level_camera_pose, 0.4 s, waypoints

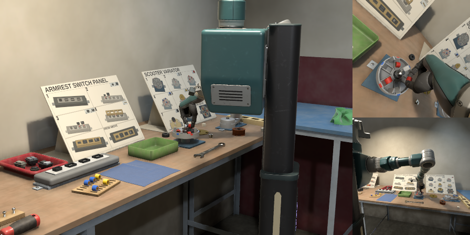R 58 437 1944, 10 99 10, -81 2 59, 3, tips 15 34 125, 16 58 126, 7 45 64, -10 42 57, -22 41 52. Base. Camera 515, 0 21 98, 100 0 0
R514609736510599510419502559003t500500500i500500500m500500500r500500500l500500500 B500500500

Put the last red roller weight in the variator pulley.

R514611735509599511419501559000t501508498i501492498l501499500
